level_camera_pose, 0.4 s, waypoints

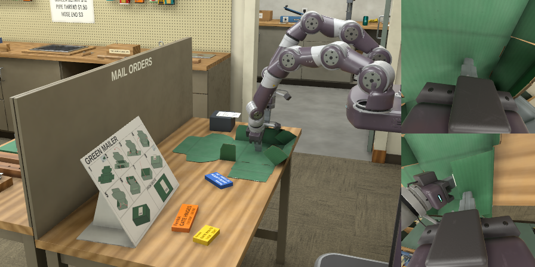R 287 637 1907, -8 98 -20, 32 22 92, 0. L 252 736 1863, 14 91 38, 32 -41 86, 0. Base. Camera 752, 0 34 94, 100 1 0
R572659727492598480532522592000 L563684716514591538532459586000 B500500500

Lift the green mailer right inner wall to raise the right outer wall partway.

R574655733492597478532523592000 L564685716515591538532459586000
